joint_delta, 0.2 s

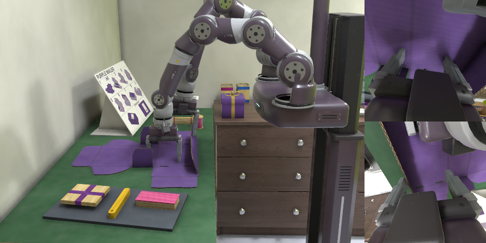R joints -27 41 8 110 -16 15 -48, 423 -20 86, 14 -1 -99, 99 0 14, 94. L joints -14 47 28 78 0 27 -76, 477 83 15, 0 0 -100, -100 1 0, 94. Torso joints 724. Base. Camera 357 1437 561, 4 -96 -29, -100 -3 -2

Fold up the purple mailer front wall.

R517540487456532513457500 L501517502490501496493501 T499 B500500500
